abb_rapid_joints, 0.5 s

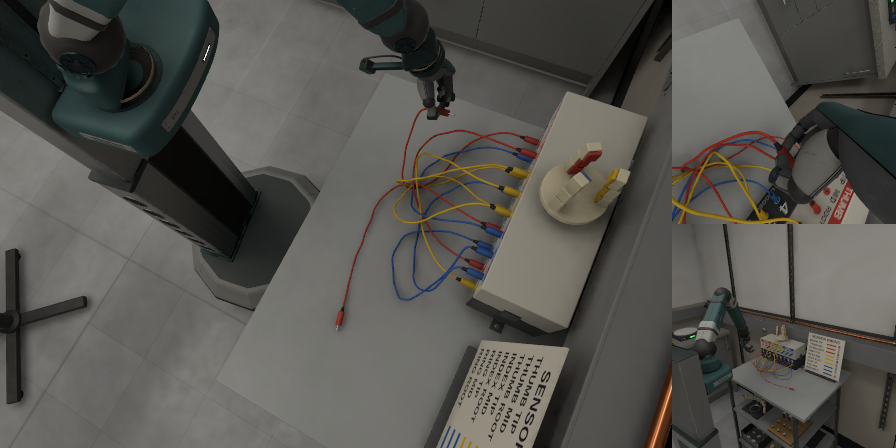R joints -21 43 106 7 -70, 579 167 157, 32 -48 -82, 20 88 -44, 0, tips 18 36 105, 19 57 107, 7 45 62. Torso joints 809. Base. Camera 642 -305 945, -22 25 -94, 94 33 -13
MoveAbsJ [-20.6,42.8,105.9,7.4,-69.6], vmax, fine, tool0;
g_MoveTo 0.3;
Set_thumb [17.7,36.0,105.1];
Set_index [18.5,57.3,107.1];
Set_middle [6.5,45.3,62.0];
Set_torso [809.2];
Set_base [0.0,0.0,0.0];

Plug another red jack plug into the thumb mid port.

MoveAbsJ [-18.7,60.3,72.2,27.3,-75.3], vmax, fine, tool0;
g_MoveTo 0.0;
Set_thumb [19.9,53.6,94.4];
Set_index [22.5,40.4,95.1];
Set_middle [6.6,44.5,62.7];
